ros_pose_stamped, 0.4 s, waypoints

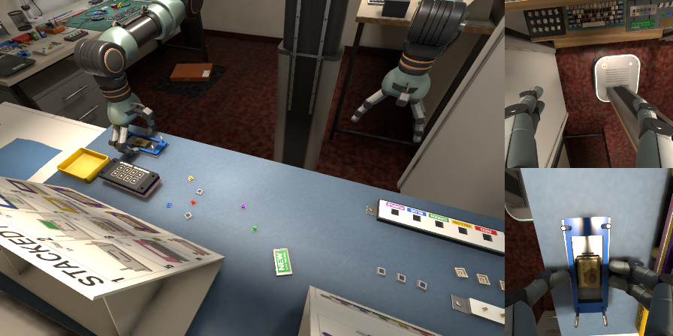R 400 -337 9, 1 1 -100, 100 0 1, 50, tips 0 -34 131, 12 34 132, -12 33 132. L 173 263 62, -1 -1 -100, -13 -99 1, 126, tips 0 75 145, 12 -74 147, -12 -74 147. Base. Camera 757 152 471, -61 -27 -75, -37 93 -3
right_pose: {position: {x: 0.4002, y: -0.3369, z: 0.0094}, orientation: {x: 0.709, y: 0.705, z: 0.005, w: 0.002}}
right_gripper: {position: 0.0505}
right_thumb: {thumb_x: 0.0000, thumb_y: -0.0342, thumb_z: 0.1314}
right_index: {index_x: 0.0115, index_y: 0.0336, index_z: 0.1323}
right_middle: {middle_x: -0.0115, middle_y: 0.0332, middle_z: 0.1320}
left_pose: {position: {x: 0.1729, y: 0.2630, z: 0.0622}, orientation: {x: 0.998, y: -0.066, z: -0.003, w: 0.004}}
left_gripper: {position: 0.1261}
left_thumb: {thumb_x: 0.0000, thumb_y: 0.0752, thumb_z: 0.1454}
left_index: {index_x: 0.0115, index_y: -0.0741, index_z: 0.1465}
left_middle: {middle_x: -0.0115, middle_y: -0.0741, middle_z: 0.1465}
base: {forward: 0.0000, left: 0.0000, turn_left: 0.000}

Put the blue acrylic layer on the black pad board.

right_pose: {position: {x: 0.3999, y: -0.3372, z: 0.0097}, orientation: {x: 0.712, y: 0.703, z: 0.003, w: 0.006}}
right_gripper: {position: 0.0414}
right_thumb: {thumb_x: 0.0000, thumb_y: -0.0309, thumb_z: 0.1299}
right_index: {index_x: 0.0115, index_y: 0.0303, index_z: 0.1307}
right_middle: {middle_x: -0.0115, middle_y: 0.0296, middle_z: 0.1308}
left_pose: {position: {x: 0.1730, y: 0.2630, z: 0.0622}, orientation: {x: 0.998, y: -0.066, z: -0.003, w: 0.003}}
base: {forward: 0.0003, left: 0.0000, turn_left: 0.000}
